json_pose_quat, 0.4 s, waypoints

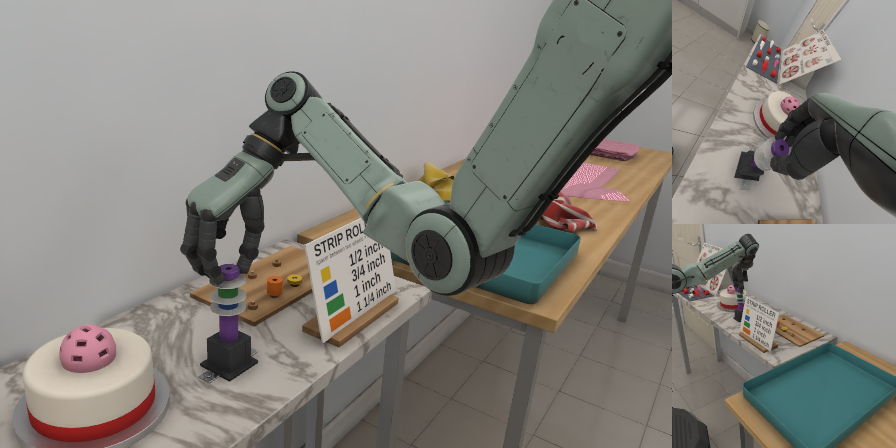R 551 163 170, 0 0 -100, -2 100 0, 26, tips 20 32 149, 31 78 151, 9 77 150, -13 48 80. Base. Camera -165 511 552, 74 -56 -36, -59 -81 5
{"arm": {"position": [0.551, 0.163, 0.170], "rotation": [0.000, 0.012, -1.000, -0.002], "gripper": 0.026, "thumb": [0.020, 0.032, 0.149], "index": [0.031, 0.078, 0.151], "middle": [0.009, 0.077, 0.150], "ring": [-0.013, 0.048, 0.080]}, "base": [0.000, 0.000, 0.000]}

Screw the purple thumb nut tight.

{"arm": {"rotation": [0.001, 0.010, -1.000, -0.002], "gripper": 0.009, "thumb": [0.021, 0.045, 0.146], "index": [0.030, 0.070, 0.149], "middle": [0.008, 0.072, 0.148], "ring": [-0.013, 0.048, 0.076]}}
